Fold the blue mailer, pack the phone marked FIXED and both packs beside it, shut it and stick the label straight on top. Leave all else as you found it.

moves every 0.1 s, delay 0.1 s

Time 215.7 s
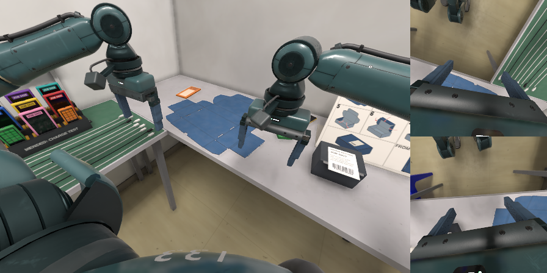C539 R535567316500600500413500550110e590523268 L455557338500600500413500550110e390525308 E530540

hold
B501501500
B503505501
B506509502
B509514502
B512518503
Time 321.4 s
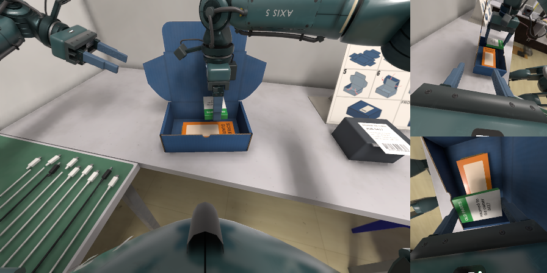C545 R503560342500600498497502600093e567505305 L440536361588546504504502400062e384530287 E500545

R492499501501501501500 L500500500500500500496
hold
L500500500500500500496
hold
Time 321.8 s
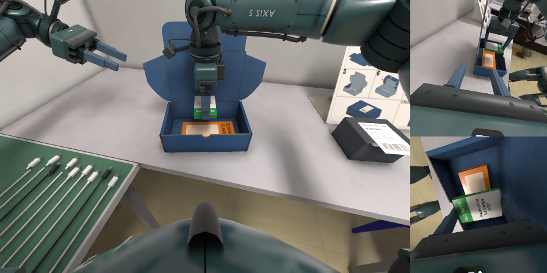C545 R498560342500600499498501600093e563505305 L440536362589545504503502400051e384530288 E500545

L500500500500500500496
hold
L500500500500500500496
hold
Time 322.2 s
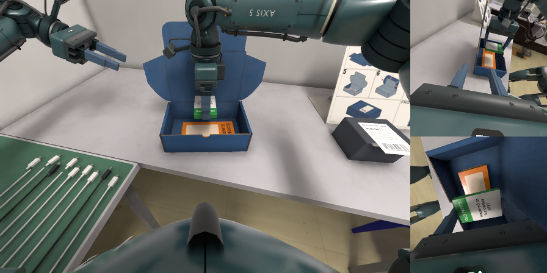C545 R498560342500600499498501600093e563505305 L440536362589545504503502400043e384530288 E500545

L500500500500500500496
hold
L500500500500500500496
hold
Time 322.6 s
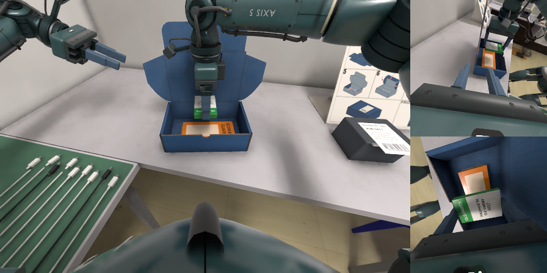C545 R498560342500600499498501600093e563505305 L440536362589545504503502400038e384530288 E500545

L500500500500500500496
hold
R500501500
R500513501
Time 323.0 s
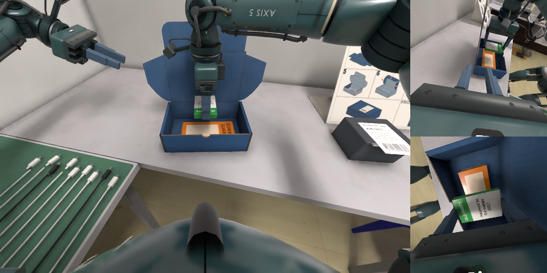C545 R498560343500600499498501600093e563505305 L440536362589545504503502400030e384530288 E500545

R500531502
R500541501
R500541500e500516505 L500500500500500500497
R500531499e498511504 L500500500
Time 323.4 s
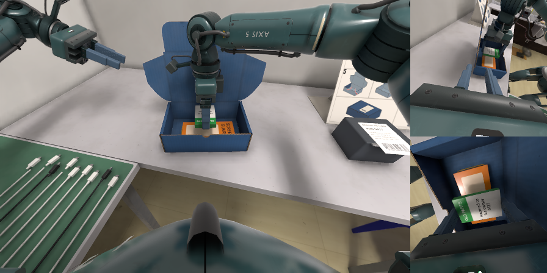C545 R498571343500600499498501600093e563510307 L440536362589545504503502400030e384530288 E500545

R500518500500500500514
R500508500
hold
hold
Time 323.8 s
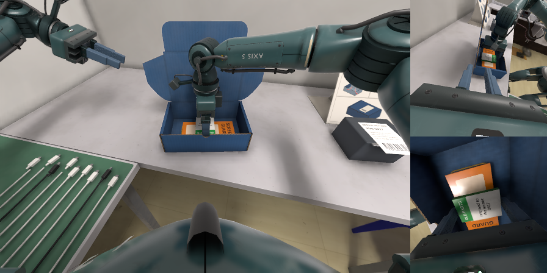C545 R498581343500600499498501600106e563514308 L440536362589545504503502400027e384530288 E500545

hold
hold
R500478500 L514500500
R501457501500500500495 L527500500501500501500
R508454501500500503500 L525500499
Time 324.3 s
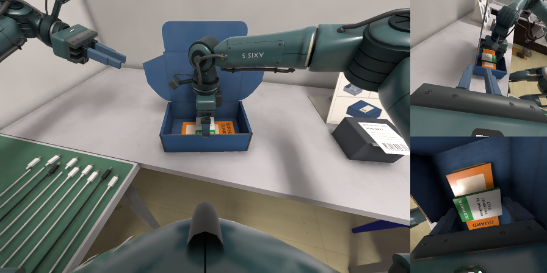C545 R498574343500600499498501600106e563510307 L444536362589545504503502400027e385530288 E500545

R517463500500500506483 L515500500501499500500
R529474500501500512500 L507500500
R539483500501500517476
R545487501500501519500
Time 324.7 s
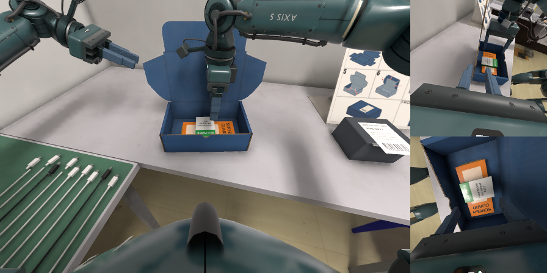C545 R508559343486599500498499600081e582508302 L450536362589546505504504400027e385531289 E500545

R545488501500501520476e560516474
R545489501500500520500e554517470
R545489501501500519476 Le500498500
R544489503501501519500
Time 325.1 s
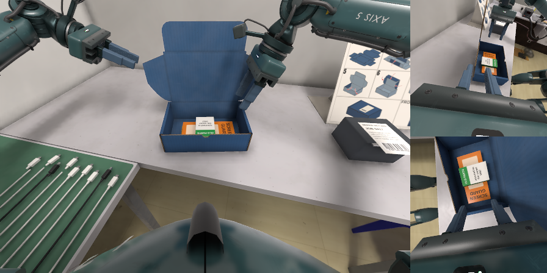C545 R528554343457590501499498600049e606516289 L450535362589546505504504400027e385530289 E500545

R541489505500501519483
R534490514501502520500
R525491523501503520500
R514492533501505519500
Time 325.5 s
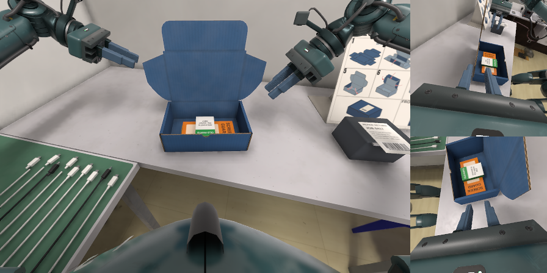C545 R543549346435576504502497600027e615523281 L449535362589546505504504400027e385530289 E500545

R506493541502506519500
R501495542502506518500
R499496538501505515500
R498496527501504510500
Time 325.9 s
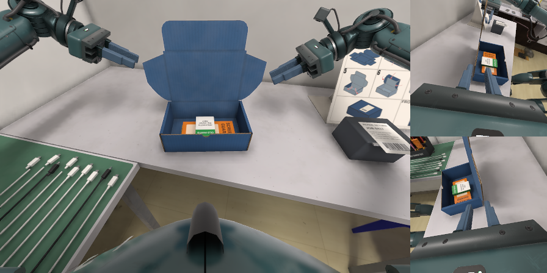C545 R547546365415552512512496599027e610531288 L450535362589546505504504400027e385530288 E500545

R499498516501503506500
R500499508
hold
R499500500500500500500
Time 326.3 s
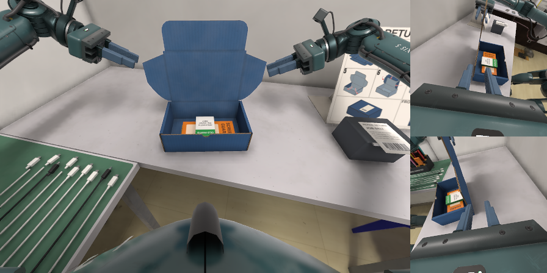C545 R547545371412545515515496599027e608532290 L450535362589546505504504400027e385530289 E500545

hold
hold
R500500501499500500500 L523499502499500500500
R500500502498500500500 L546498504497500500500
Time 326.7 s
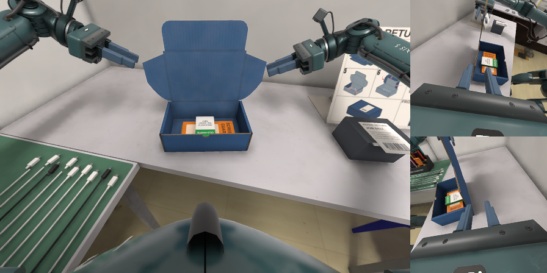C545 R546545371412545515515497599027e608532290 L450535362589546505504503400027e385530289 E500545

R501501502498500500500 L556498505496501500500
R500501502498500500500 L551499504497500500492e521494517
R500500502497500500500 L536501502498500500500e515495511
R497501502 L520502501499500500472
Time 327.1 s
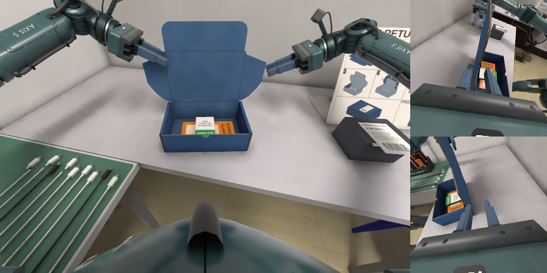C545 R546545372412545513515501599027e606532292 L474535364589546502503498400019e395528297 E500545

R482501501499500500500 L508502501
R469500497499500500509e496496504
R476496491500499500500
R490492486500498500518
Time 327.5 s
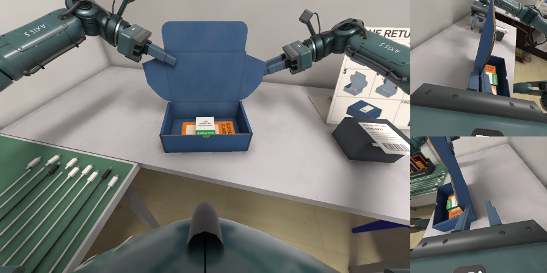C545 R537546371412545512514502599036e605531293 L476536364589546502504498400002e396528297 E500545

R495493485500496500500
R490495486500493500511
R484497487500491501500
R479498487500489501497
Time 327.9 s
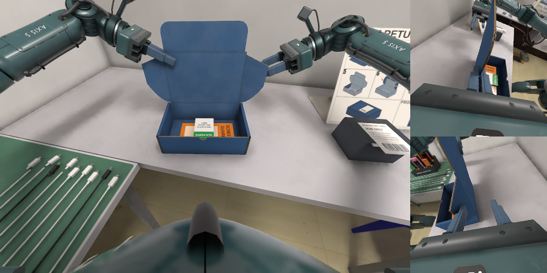C545 R535544366411546506508502600054e606531292 L476536363589545500501498400003e396528298 E500545

R477498487499488501500
R477497488499488501495
R479498491500487501500
R481498495500488501490
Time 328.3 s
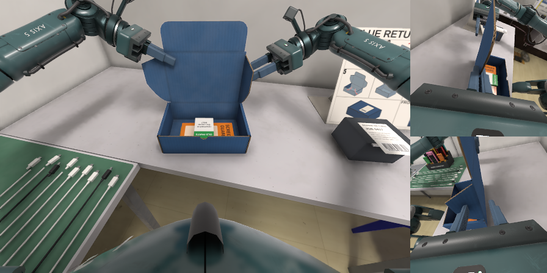C545 R526543361411545490490502599046e601531296 L476536364589546501502498400002e396528298 E500545

R482500498
R483500500500499501487
R486500503500504500500
R487500505500506500486
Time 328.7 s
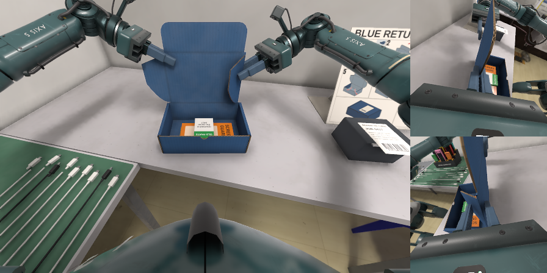C545 R520543360412545483482502598025e595531300 L476536364589546501503498400002e396528298 E500545

R490501506500507500500
R492501506500507500491
R495501506500505500486
R498500504
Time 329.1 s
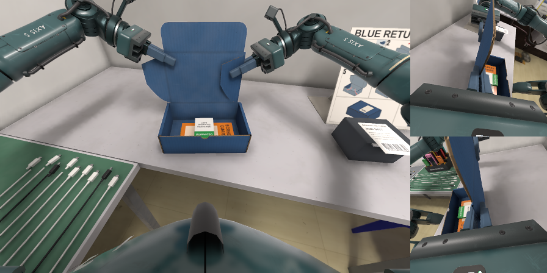C545 R516543363411545492492502600008e596531300 L476536364589546502503498400002e396528298 E500545

hold
hold
hold
L501499498501500499517
L498499497501500499523
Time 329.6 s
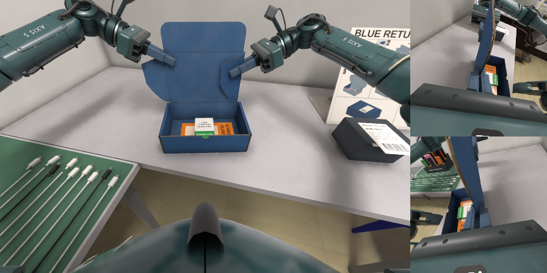C545 R516543363411545492492502600007e595531300 L476536364589546503504498400002e395528297 E500545

L490497497
L480494498
L464490499
L455489502
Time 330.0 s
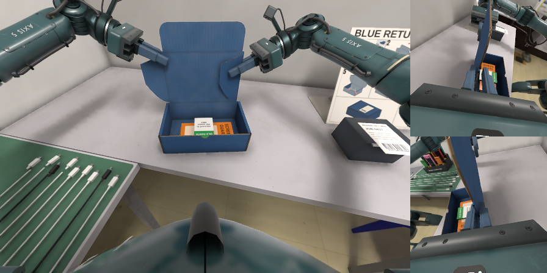C545 R515543363411545493493502600007e595531300 L469534363589545503504498400020e393528296 E500545

L462494517
L477504531
L492518522500496501500
L499528505500490501500
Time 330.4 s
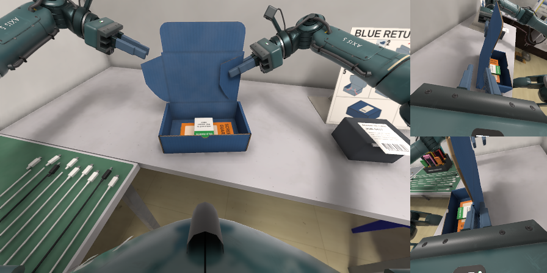C545 R515543363411545493493502600007e595531300 L455535371589545505506498400025e395528297 E500545

R500500500 L501532497500488500500
L503529495500490500510
L504514491
L505499486500500500524e491497491
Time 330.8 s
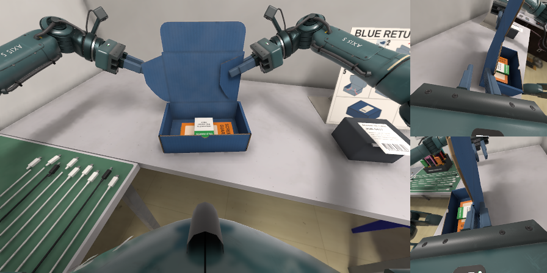C545 R516543363411545493493502600007e595531300 L456546369587546517520499402034e386534290 E500545

Re499497501 L508495485500503500500
L511496486500506500512
L517498487499510500500
L522498488499512499497
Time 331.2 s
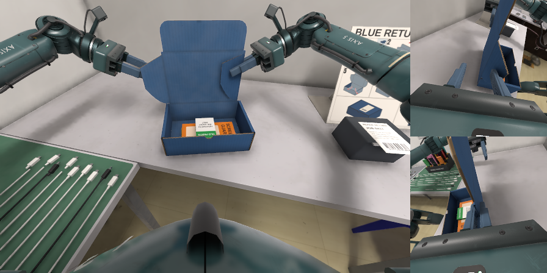C545 R516543363411545491491502600007e595530300 L458544364588546512514499401054e384533288 E500545

L524497489500512499500
L524497490500512499495
L522497493500513499500
L521498496500512500490
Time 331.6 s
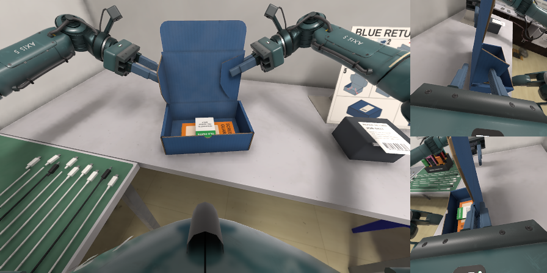C545 R516543363411545492492502600007e595530300 L468544360589546493493498400046e392533295 E500545

L519499498500507500500
L517499501500501499487
L514499504500496499500
L514499504500494500490
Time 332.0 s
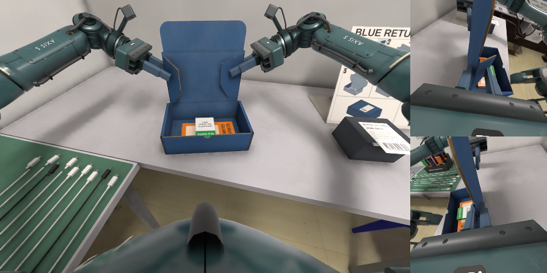C545 R516543363411545492492502600007e595530300 L474543360589545490489498401026e396533298 E500545

L512500505500494500490
L510500506500494500492
L507500504
hold
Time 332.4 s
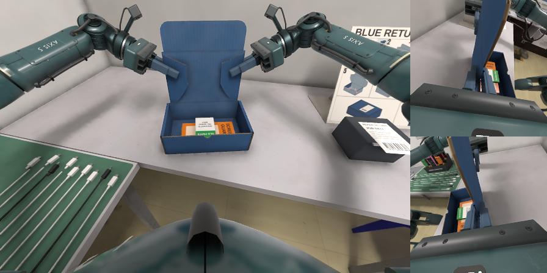C545 R516543363411545492492502600007e595530300 L478543362589546498498498400013e396533298 E500545

hold
hold
L499500497500498500508
L497500495499496500521e490496493
L494500494
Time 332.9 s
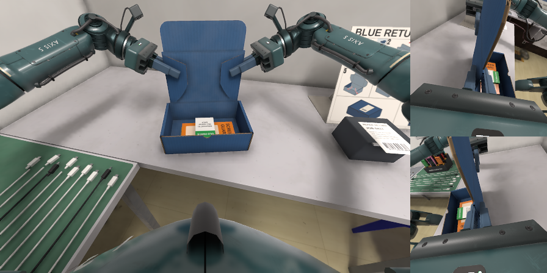C545 R516543363411545492492502600007e595530300 L478543362589546499499498400015e395533297 E500545

L492500494500499500521
L489500495
L487500496500499500510
L484500498
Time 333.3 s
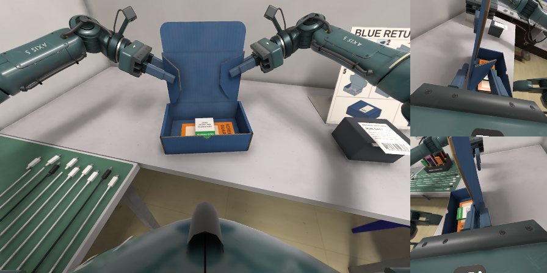C545 R516543363411545492492502600007e595530300 L475544359589546501502498400045e391532294 E500545

R499500499501500500500 L481499499
R499501494507500500500 L471493496500500501500
R499502487514500501500 L463487489501500503510
R500504481521500501500 L471479476502499509500
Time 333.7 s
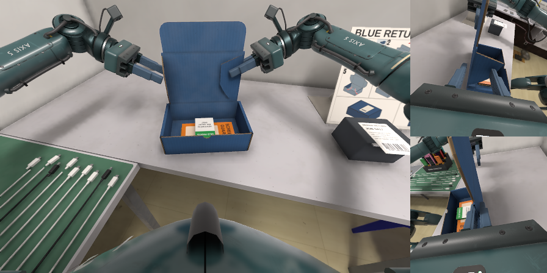C545 R516543362411545494492497600007e597530299 L466543358589546502503498400052e387532290 E500545

R501507478526500502500 L486475467503498516510
R501510477528500502500 L502474468504498519500
R501513478528500502500 L513475477504498519508
R501515480527500501500 L528479489503498519500e519464511
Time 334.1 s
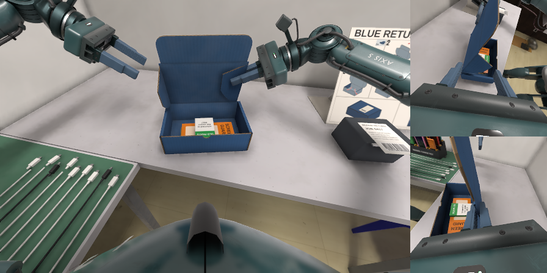C545 R516545353410542511493461592007e610535288 L459532346578562506506503400070e380524282 E500545

R501516483525500501500 L540483499503497519503
R501514488518500501500 L546492503503497519500
R501510493512500501500 L548499504504498519504
R501507497507500500500 L549502504504498519500
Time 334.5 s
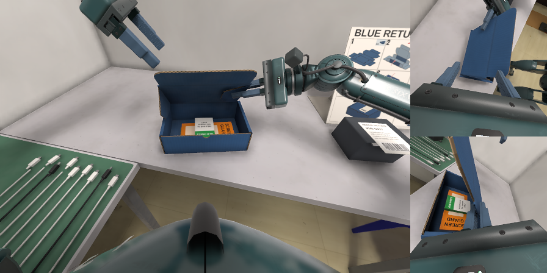C545 R516551345409532526495429570007e619542277 L477525344553584513508511401084e398505292 E500545

R501505499504500500500 L549501504504497518504
R500504500 L549501504504497518500
L548503502504498517500
L543507497503499513500e554484503
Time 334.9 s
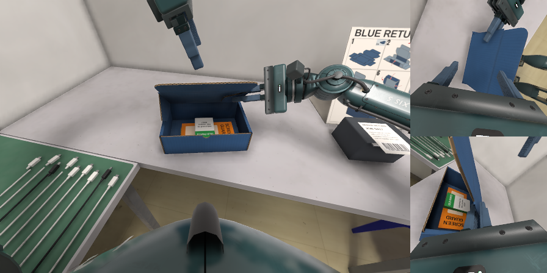C545 R516552344409530528495425566007e619542276 L496525345531593519507517402089e418496298 E500545

L535510493502499507500e538491500
L524509494501499503500
L514506497
L506502498500500500500
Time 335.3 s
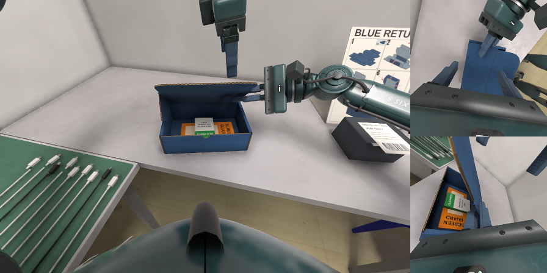C545 R516552344409530528495425566007e619542276 L512528343517596522507521403089e437491299 E500545

L502501499
hold
hold
L499506494501501500500
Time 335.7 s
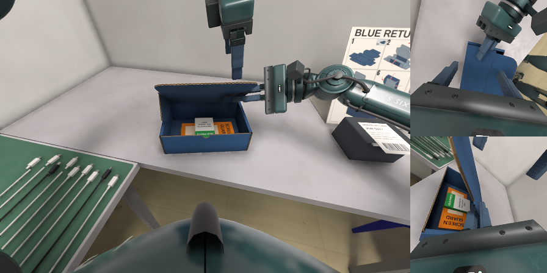C545 R516552344409530528495425566007e619542276 L513529342517596522507521403089e438491299 E500545

R501503501500500500500 L499512487502502500500
L499516486503501500500
R501503501501500500500 L499519488504499500500
R501502501501501500500 L499522491504499501500
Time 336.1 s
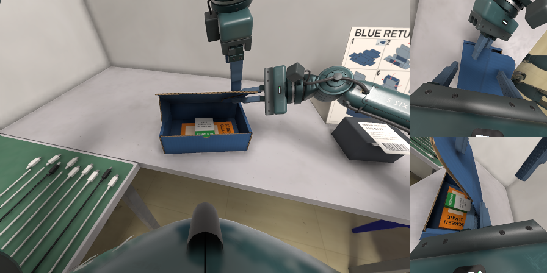C545 R516553344409530527494423564007e619543276 L513535337518595527506526404088e433491299 E500545

R501501502501501501500e501497499 L499525494504500501500
R501500502502501502500e501500498 L499528498503500501500
R501501501503501502500e502503496 L499528502503500501500
R501501500503501501500 L498526506504499501500
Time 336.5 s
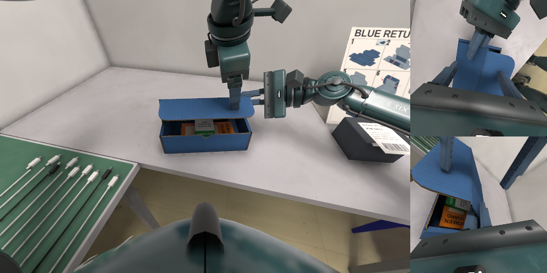C545 R516555343409529529494420560008e620544275 L514545335517593531506531405089e432493300 E500545

R501501500504501501500 L498524509505499500500
R501502499504501501500 L498521512505499500500
R501503498505501501500 L498517512505499501500
R501504497506500501500 L499513511505499501500
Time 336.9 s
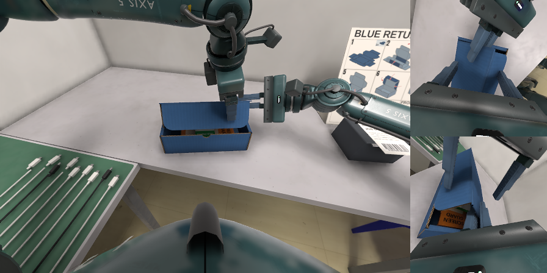C545 R517556342409526532495416554007e621545273 L513553339517591537508536407090e432496301 E500545

R501506497506500501500 L499509509506500500500
R501507496507500501500 L499508506505500500500
R501508496508500501500 L500509502504499500500
R501509496508500500500 L500509499
